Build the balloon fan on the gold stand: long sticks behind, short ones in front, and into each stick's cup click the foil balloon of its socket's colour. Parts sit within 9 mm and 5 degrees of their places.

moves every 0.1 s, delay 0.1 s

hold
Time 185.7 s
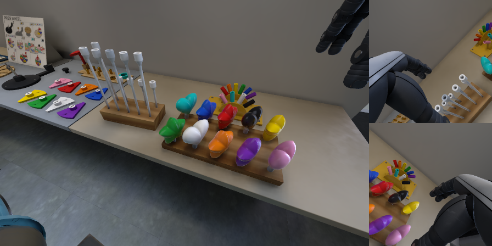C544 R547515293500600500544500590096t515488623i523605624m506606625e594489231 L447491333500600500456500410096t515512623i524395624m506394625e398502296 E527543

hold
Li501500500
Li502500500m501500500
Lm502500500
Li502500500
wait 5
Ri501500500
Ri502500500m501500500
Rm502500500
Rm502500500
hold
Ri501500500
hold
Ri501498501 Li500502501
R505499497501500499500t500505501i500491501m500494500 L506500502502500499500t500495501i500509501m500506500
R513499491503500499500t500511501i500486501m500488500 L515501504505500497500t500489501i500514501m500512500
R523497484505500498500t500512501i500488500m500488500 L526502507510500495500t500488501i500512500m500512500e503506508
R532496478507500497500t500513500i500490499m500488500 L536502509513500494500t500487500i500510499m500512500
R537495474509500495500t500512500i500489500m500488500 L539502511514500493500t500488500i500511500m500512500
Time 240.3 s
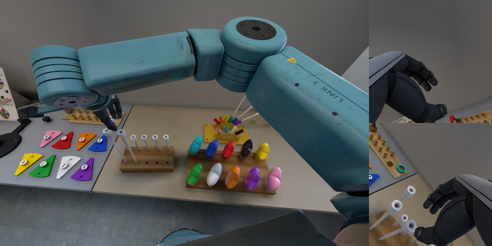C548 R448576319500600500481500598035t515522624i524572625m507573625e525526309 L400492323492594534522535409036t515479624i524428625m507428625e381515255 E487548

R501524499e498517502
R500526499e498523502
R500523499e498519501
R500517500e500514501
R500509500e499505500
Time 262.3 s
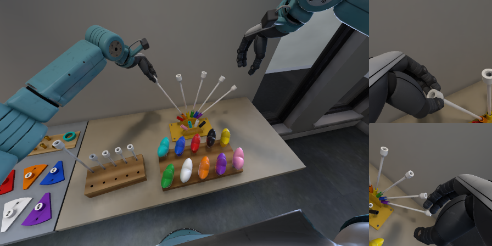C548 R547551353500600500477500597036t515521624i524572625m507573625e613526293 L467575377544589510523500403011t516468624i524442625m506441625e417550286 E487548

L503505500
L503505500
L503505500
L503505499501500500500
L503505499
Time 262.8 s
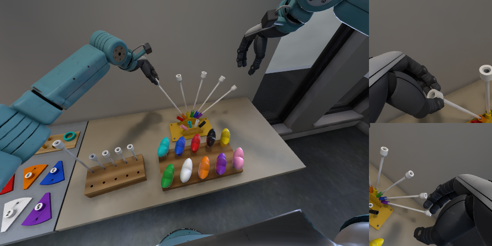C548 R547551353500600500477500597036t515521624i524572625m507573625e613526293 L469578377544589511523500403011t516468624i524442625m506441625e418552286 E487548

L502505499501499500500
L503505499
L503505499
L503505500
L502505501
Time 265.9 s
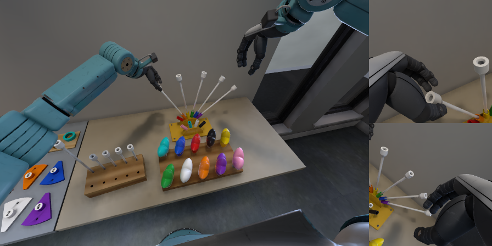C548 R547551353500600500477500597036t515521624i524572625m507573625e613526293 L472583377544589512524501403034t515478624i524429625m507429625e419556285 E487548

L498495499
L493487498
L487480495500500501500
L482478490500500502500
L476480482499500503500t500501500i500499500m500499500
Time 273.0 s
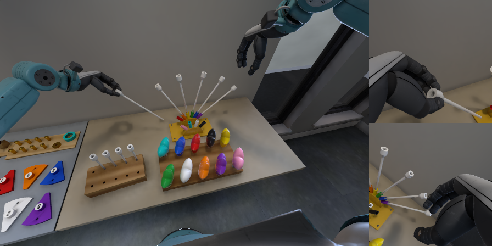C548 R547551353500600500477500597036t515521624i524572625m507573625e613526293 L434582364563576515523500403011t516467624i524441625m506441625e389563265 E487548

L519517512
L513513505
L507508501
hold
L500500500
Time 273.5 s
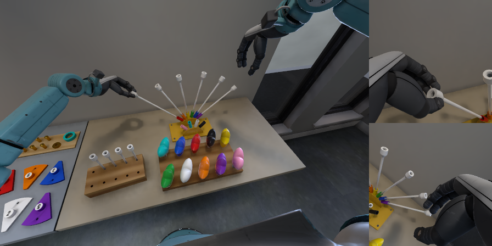C548 R547551353500600500477500597036t515521624i524572625m507573625e613526293 L444589371568571517524500403011t516467624i524441625m506441625e397568269 E487548

hold
L500500500
L501501500
L503503500
L504505499
L504505500
L504504501
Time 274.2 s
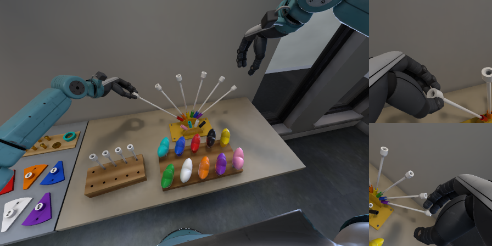C548 R547551353500600500477500597036t515521624i524572625m507573625e613526293 L445591370568571517524500403011t516467624i524441625m506441625e397568269 E487548

L504503501
L504504501t498487496m500506497
L505504501
L505504501
L504504501
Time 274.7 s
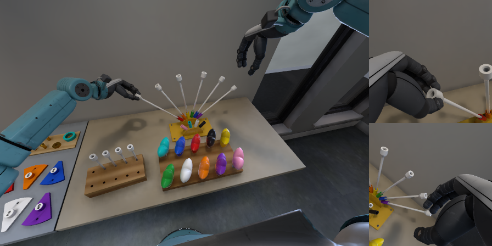C548 R547551353500600500477500597036t515521624i524572625m507573625e613526293 L447593371568571517524500403011t515467624i524441625m506440625e399569270 E487548

L503504501
L504504501
L504504501
L504504502
L504504501
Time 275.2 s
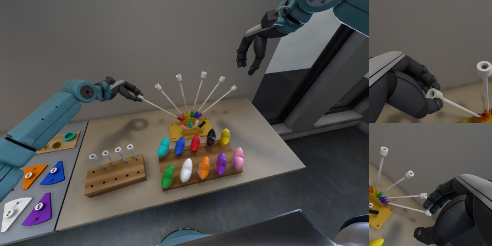C548 R547551353500600500477500597036t515521624i524572625m507573625e613526293 L449595372568571517524500403012t514467624i524441625m507440625e400570270 E487548

L505504501
L504504501
L504504501
L504504501
L504504501t501487496m499507497
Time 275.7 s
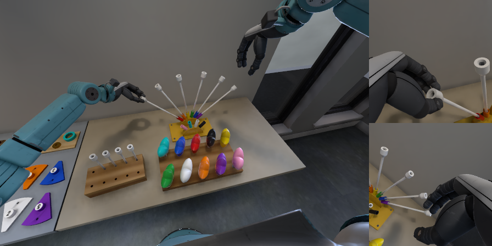C548 R547551353500600500477500597036t515521624i524572625m507573625e613526293 L452597372568571517524500403012t514467624i524441625m507440625e402571271 E487548

L503504501
L502502500
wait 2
Lt501488496i499506498
Lt500494498i500503499m500503499
Lt500501500i500499500m500499500
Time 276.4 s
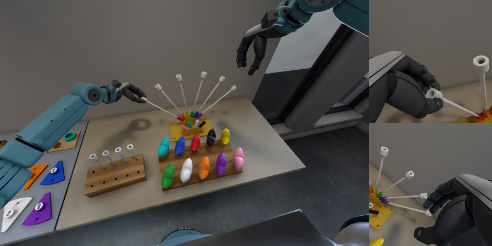C548 R547551353500600500477500597036t515521624i524572625m507573625e613526293 L452598373568571517524501403012t515468624i524441625m506440625e403572271 E487548

hold
Lt500501500i500498500m500498500
Lt500502500i500498500m500498500
Lt500503500i500497500m500497500
Lt501509500i500489500m500490500
Li500491500m500491500
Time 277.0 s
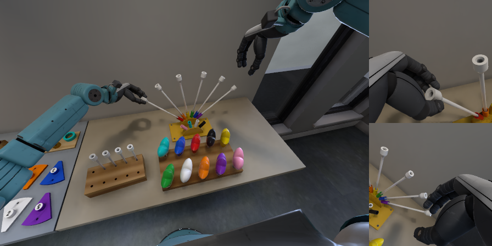C548 R547551353500600500477500597036t515521624i524572625m507573625e613526293 L453599372568571517524500403019t514471624i524437625m506437625e403572271 E487548

Lt501505500m501494500
hold
L495495499
L488488498t500501500i500499500m500499500
L481483492500501502500
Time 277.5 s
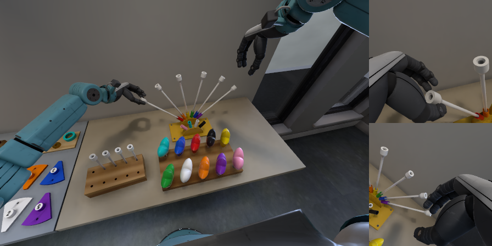C548 R547551353500600500477500597036t515521624i524572625m507573625e613526293 L451597372568571517524500403034t515478624i524429625m507429625e402572271 E487548

L476483484499501505500i500499500e476488488
L475487472498500509500
L474492462496500513500
L474497455495500516500
L475500453495500518500
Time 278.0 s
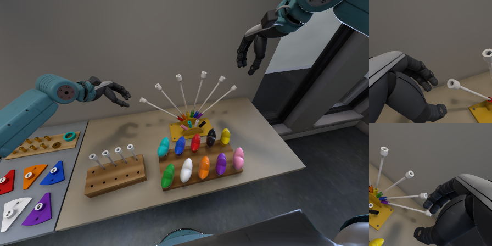C548 R547551353500600500477500597036t515521624i524572625m507573625e613526293 L438591358556582514524501403035t515478624i524428625m506428625e389566263 E487548

L476502452495501518500
L477503452495501518500
L477504452495500518500
L477505452495500518500
L478507453495501518500
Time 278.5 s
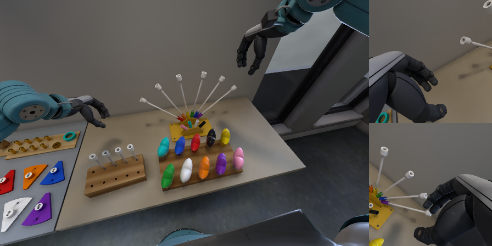C548 R547551353500600500477500597036t515521624i524572625m507573625e613526293 L424592332526596507524501403035t515478624i524428625m506428625e376560247 E487548

L479509455495501517500
L482514463496500514500
L487519473496500511500e494496484
L493521484
L497520494499500502500
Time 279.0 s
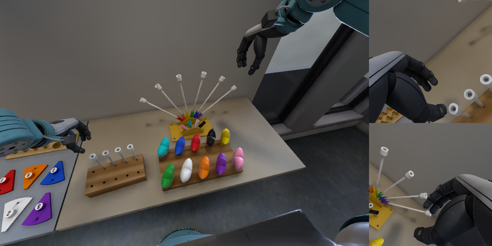C548 R547551353500600500477500597036t515521624i524572625m507573625e613526293 L414600313501600501523500403035t515478624i524428625m506428625e370557234 E487548

L499514499
hold
L501501500
hold
hold
L500505500
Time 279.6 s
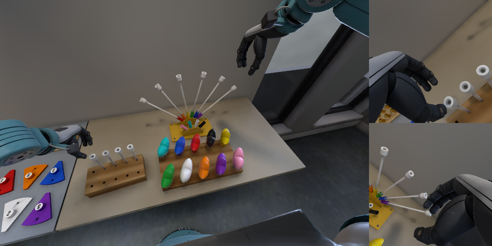C548 R547551353500600500477500597036t515521624i524572625m507573625e613526293 L414605312500600500523500403035t515478624i524428625m506428625e370558233 E487548

L500514500
L500521500500501501500
L499525500
L500523500
L500519500
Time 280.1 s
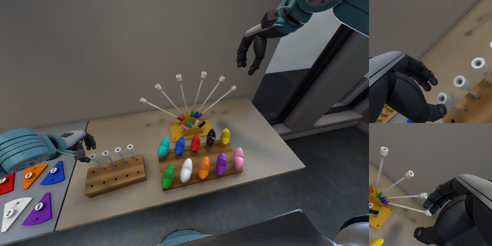C548 R547551353500600500477500597036t515521624i524572625m507573625e613526293 L414612312499600500522500403035t515478624i524428625m506428625e371561232 E487548

L500512500
L500505500
hold
hold
Lt500496500i500504500m500505500
L500500500
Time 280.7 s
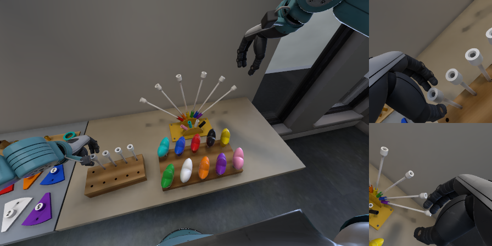C548 R547551353500600500477500597036t515521624i524572625m507573625e613526293 L414618312499600500522500403035t515478624i524428625m506428625e371563232 E487548

Li500504500
Lt500497500i500504500m500505500
Li500504500m500505500
Lt500497500i500504500
Li500504500m500505500
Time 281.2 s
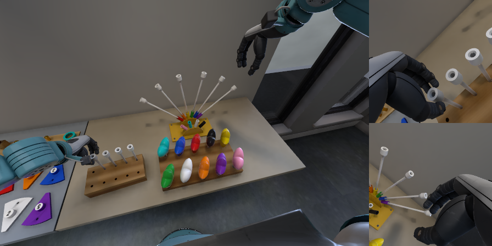C548 R547551353500600500477500597036t515521624i524572625m507573625e613526293 L414618312499600500522500403024t515474624i524434625m506435625e371563232 E487548

Lt500497500i500504500m500505500
Lt500497500i500504500m500505500
Lt500497500i500505500m500505500
Lt500501500i500505500m500501500
Lt500496499i499501499m500501499
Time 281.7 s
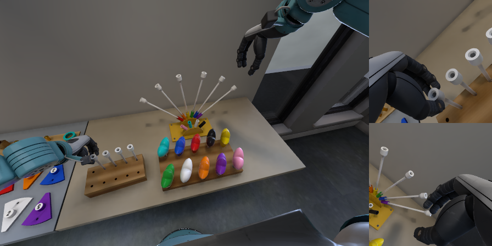C548 R547551353500600500477500597036t515521624i524572625m507573625e613526293 L414618312499600500522500403016t515471624i524439625m506442626e371563232 E487548

Lt501490498i499502499m500503498
Lt501485496i499503498m500506497
L500494500t501490497m500504498
L500483500t501490497i499506498m499506498
L500474500
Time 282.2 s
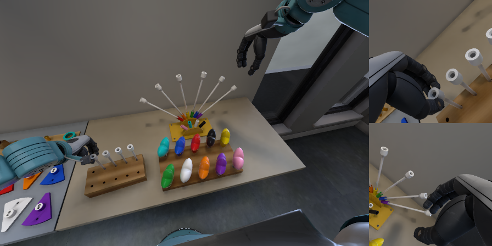C548 R547551353500600500477500597036t515521624i524572625m507573625e613526293 L414617312499600500522500403013t516469624i524440625m507442625e371563232 E487548

L500469500
L499470506500500499500t500490498
L498475513501500498500t500489497e499490508
L501481523503500496500
L508486530504500494500
